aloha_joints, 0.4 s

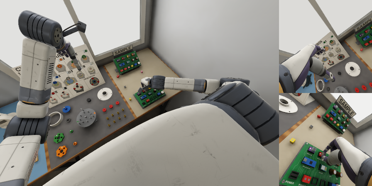R joints 6 59 -40 117 15 -57 61, 442 -293 44, 0 0 -100, 100 -6 0, 1, tips 15 36 124, 17 59 124, 6 45 63, -10 43 56, -22 41 51. L joints 58 4 -39 95 17 -108 42, 608 17 336, 0 0 -100, -100 0 0, 96, tips 15 12 123, 21 -106 124, 4 -106 125, -13 -107 122, -28 -104 102. Torso joints 793. Base. Camera 106 -36 689, 44 -27 -86, -53 -85 0
[1.007, 0.065, -0.684, 1.651, 0.289, -1.886, 0.730, 1.00, 0.015, 0.012, 0.123, 0.021, -0.106, 0.124, 0.004, -0.106, 0.125, -0.013, -0.107, 0.122, -0.028, -0.104, 0.102, 0.102, 1.029, -0.698, 2.050, 0.256, -1.001, 1.057, 0.01, 0.015, 0.036, 0.124, 0.017, 0.059, 0.124, 0.006, 0.045, 0.063, -0.010, 0.043, 0.056, -0.022, 0.041, 0.051, 0.793, 0.000, 0.000, 0.000]

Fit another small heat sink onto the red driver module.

[1.010, 0.062, -0.685, 1.637, 0.289, -1.878, 0.727, 1.00, 0.015, 0.012, 0.123, 0.021, -0.106, 0.124, 0.004, -0.106, 0.125, -0.013, -0.107, 0.122, -0.028, -0.104, 0.102, 0.103, 1.003, -0.709, 2.006, 0.243, -0.978, 1.047, 0.00, 0.019, 0.063, 0.111, 0.020, 0.034, 0.113, 0.006, 0.044, 0.063, -0.010, 0.042, 0.056, -0.022, 0.041, 0.051, 0.792, 0.000, 0.000, 0.000]
